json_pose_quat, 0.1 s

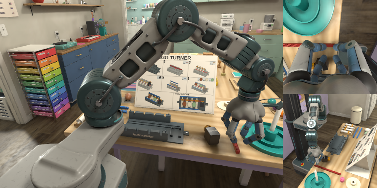R 413 -436 68, 2 -4 -100, -75 66 -4, 36, tips 0 -28 157, 27 0 156, 0 27 156, -27 0 156. Base. Camera -148 -250 493, 85 27 -44, 28 -96 -4
{"arm": {"position": [0.413, -0.436, 0.068], "rotation": [0.002, -0.410, 0.912, -0.021], "gripper": 0.036, "thumb": [0.000, -0.028, 0.157], "index": [0.027, 0.000, 0.156], "middle": [0.000, 0.027, 0.156], "ring": [-0.027, 0.000, 0.156]}, "base": [0.000, 0.000, 0.000]}

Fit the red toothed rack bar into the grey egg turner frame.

{"arm": {"position": [0.410, -0.440, 0.039], "rotation": [-0.001, -0.411, 0.912, -0.002], "gripper": 0.029, "thumb": [0.000, -0.022, 0.154], "index": [0.017, 0.000, 0.152], "middle": [0.000, 0.017, 0.152], "ring": [-0.017, 0.000, 0.152]}}
